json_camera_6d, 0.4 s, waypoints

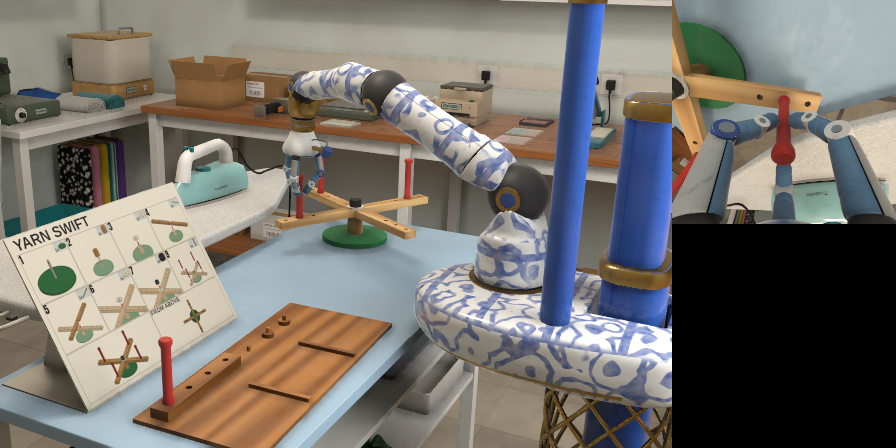R -88 -85 2016, -5 93 35, -97 3 -23, 16, tips 0 -15 146, 13 7 146, -15 9 146. Base. Camera 1465, 2 -95 -30
{"arm": {"position": [-0.088, -0.085, 2.016], "rotation": [0.223, 0.355, -0.908, -0.973, 0.030, -0.227], "gripper": 0.016, "thumb": [0.000, -0.015, 0.146], "index": [0.013, 0.007, 0.146], "middle": [-0.015, 0.009, 0.146]}, "base": [0.000, 0.000, 0.000]}

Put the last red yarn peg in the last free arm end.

{"arm": {"position": [-0.088, -0.085, 2.016], "rotation": [0.223, 0.355, -0.908, -0.973, 0.030, -0.227], "gripper": 0.038, "thumb": [0.000, -0.026, 0.147], "index": [0.024, 0.013, 0.146], "middle": [-0.024, 0.014, 0.146]}, "base": [0.000, 0.000, 0.000]}
